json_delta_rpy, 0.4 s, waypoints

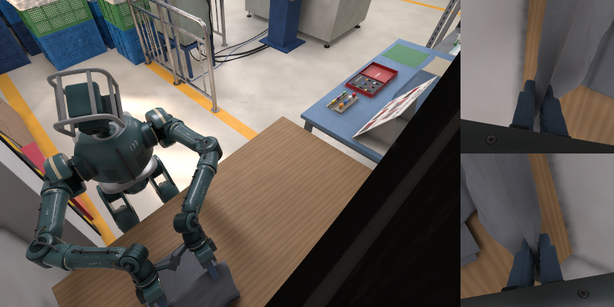R 677 -122 1033, 59 -3 -81, 81 -3 59, 8. L 679 50 1039, 61 -2 -80, -79 3 -61, 8. Base. Camera 942 -27 1945, -54 36 -76, 60 80 -5

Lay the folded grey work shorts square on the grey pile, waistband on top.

{"right": {"position": {"x": -120.9, "y": 0.5, "z": -105.2}, "rotation": {"roll": -1.0, "pitch": -7.8, "yaw": -0.2}, "grip": 0.04}, "left": {"position": {"x": -122.0, "y": 1.8, "z": -106.9}, "rotation": {"roll": -0.4, "pitch": -7.3, "yaw": 0.0}, "grip": 0.04}, "base": {"forward": -0.1, "left": 0.0, "turn_left": 0.0}}
